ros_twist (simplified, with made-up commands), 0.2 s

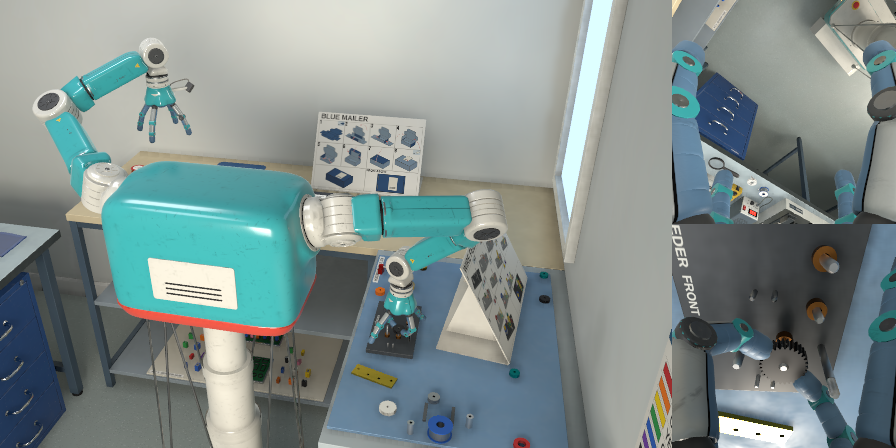R 228 -396 47, -1 1 -100, -67 -74 0, 24, tips 0 -19 111, 88 0 116, 0 19 110, -93 0 111. L 416 308 486, 0 0 -100, 0 -100 0, 126, tips 0 73 123, 73 0 123, 0 -73 123, -73 0 123. Base. Camera -1186 -550 1175, 85 19 -49, 22 -97 0

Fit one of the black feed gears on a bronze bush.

right_twist: {linear: {x: 0.003, y: -0.001, z: -0.045}, angular: {x: 0.00, y: 0.00, z: 0.00}}
right_gripper: {position: 0.010}
right_thumb: {thumb_x: 0.000, thumb_y: 0.000, thumb_z: 0.000}
right_index: {index_x: 0.000, index_y: 0.000, index_z: 0.000}
right_middle: {middle_x: 0.000, middle_y: 0.000, middle_z: 0.000}
right_ring: {ring_x: 0.000, ring_y: 0.000, ring_z: 0.000}
left_twist: {linear: {x: 0.000, y: 0.000, z: 0.000}, angular: {x: 0.00, y: 0.00, z: 0.00}}
left_gripper: {position: 0.126}
left_thumb: {thumb_x: 0.000, thumb_y: 0.000, thumb_z: 0.000}
left_index: {index_x: 0.000, index_y: 0.000, index_z: 0.000}
left_middle: {middle_x: 0.000, middle_y: 0.000, middle_z: 0.000}
left_ring: {ring_x: 0.000, ring_y: 0.000, ring_z: 0.000}
cmd_vel: {linear: {x: 0.000, y: 0.000}, angular: {z: 0.00}}
